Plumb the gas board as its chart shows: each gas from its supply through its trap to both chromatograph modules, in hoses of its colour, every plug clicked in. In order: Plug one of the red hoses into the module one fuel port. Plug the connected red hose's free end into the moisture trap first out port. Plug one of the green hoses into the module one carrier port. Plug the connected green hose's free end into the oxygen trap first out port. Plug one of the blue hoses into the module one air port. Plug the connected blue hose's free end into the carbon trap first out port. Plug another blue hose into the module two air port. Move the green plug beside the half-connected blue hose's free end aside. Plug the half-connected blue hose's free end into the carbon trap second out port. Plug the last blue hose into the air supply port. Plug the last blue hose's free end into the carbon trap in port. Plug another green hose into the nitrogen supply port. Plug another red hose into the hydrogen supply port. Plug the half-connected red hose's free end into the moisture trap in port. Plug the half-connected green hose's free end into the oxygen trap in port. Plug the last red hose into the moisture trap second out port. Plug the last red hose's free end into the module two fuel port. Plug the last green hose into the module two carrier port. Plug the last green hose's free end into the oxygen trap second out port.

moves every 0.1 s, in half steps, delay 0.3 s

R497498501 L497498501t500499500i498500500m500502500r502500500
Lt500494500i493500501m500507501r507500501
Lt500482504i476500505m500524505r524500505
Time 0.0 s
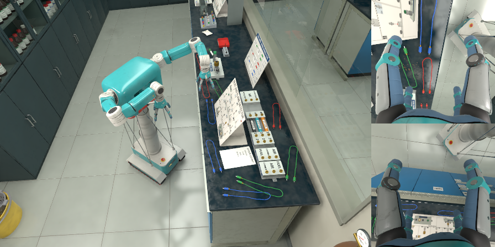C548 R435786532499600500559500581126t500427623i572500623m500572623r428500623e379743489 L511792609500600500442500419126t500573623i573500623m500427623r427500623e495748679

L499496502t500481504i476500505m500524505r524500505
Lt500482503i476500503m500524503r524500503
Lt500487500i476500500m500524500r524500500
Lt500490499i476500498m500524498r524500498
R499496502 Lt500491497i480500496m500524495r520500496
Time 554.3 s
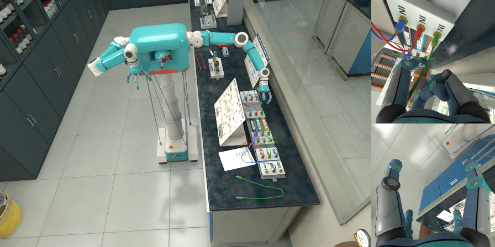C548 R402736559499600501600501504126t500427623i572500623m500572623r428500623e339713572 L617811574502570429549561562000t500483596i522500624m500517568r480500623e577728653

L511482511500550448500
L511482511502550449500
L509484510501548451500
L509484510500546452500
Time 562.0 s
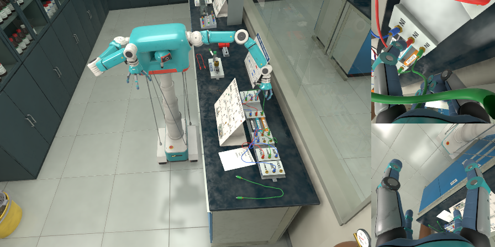C548 R402736559499600501600501504126t500427623i572500623m500572623r428500623e339713572 L620813586503595468498532595000t500483596i564500623m500517568r480500623e576719641

L510492528536500498500
L510492524527498498500
L507492520522498499500
L502492516518500499500
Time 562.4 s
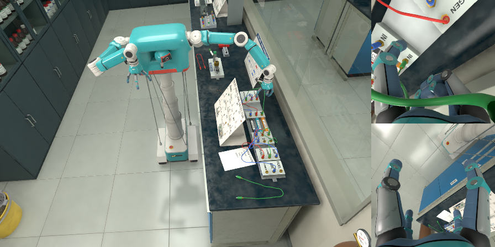C548 R402736559499600501600501504126t500427623i572500623m500572623r428500623e339713572 L623812594504600502497498600000t500482596i564500623m500517568r480500623e574721634

L502494510
L500496504502500501500
hold
hold
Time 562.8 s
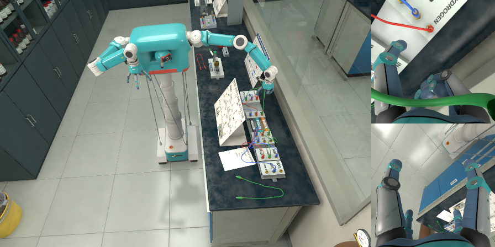C548 R402736559499600501600501504126t500427623i572500623m500572623r428500623e339713572 L624811598505599515496486599000t500482596i564500623m500517568r480500623e573723630

L500498506
L500498511
hold
hold
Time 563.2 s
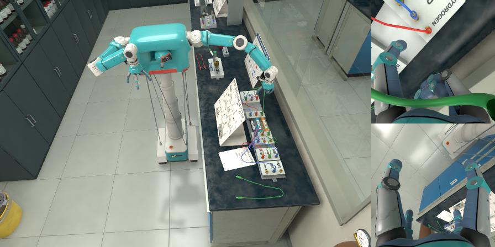C548 R402736559499600501600501504126t500427623i572500623m500572623r428500623e339713572 L625811598505599515496485599000t500482596i564500623m500517568r480500623e573723630

hold
hold
L499496508
L499496513
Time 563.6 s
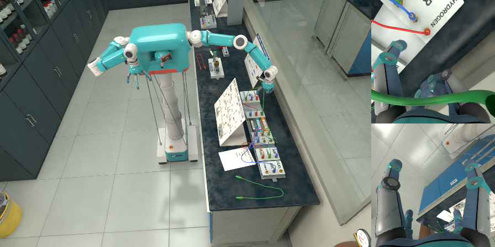C548 R402736559499600501600501504126t500427623i572500623m500572623r428500623e339713572 L625811599505599515496485599000t500483596i564500623m500517568r480500623e573722631

hold
hold
hold
L500496511
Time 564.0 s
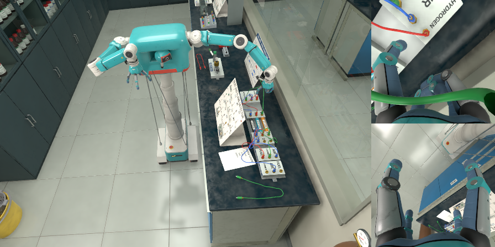C548 R402736559499600501600501504126t500427623i572500623m500572623r428500623e339713572 L624811600505599515496485599000t500483596i564500623m500517568r480500623e574722632

L499496517
hold
hold
hold
hold
